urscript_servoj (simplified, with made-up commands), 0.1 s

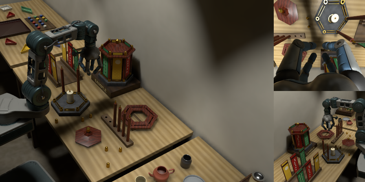R joints 39 -39 3 95 -1 82 -36, 526 -102 280, 0 0 -100, 80 60 0, 31, tips 0 -25 157, 26 0 157, 0 25 157, -25 0 158. Torso joints 575. Base. Camera -358 -1305 1269, 58 55 -60, 72 -69 8
servoj([0.6833, -0.6866, 0.0528, 1.6629, -0.0106, 1.4295, -0.6341])
rq_move(205)
set_thumb([0.000, -0.025, 0.157])
set_index([0.026, 0.000, 0.157])
set_middle([0.000, 0.025, 0.157])
set_ring([-0.025, 0.000, 0.158])
set_torso([0.575])
set_base([0.000, 0.000, 0.0000])

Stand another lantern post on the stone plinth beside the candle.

servoj([0.7602, -0.6457, 0.0917, 1.6516, 0.0149, 1.4004, -0.7766])
rq_move(206)
set_base([0.000, 0.000, 0.0003])
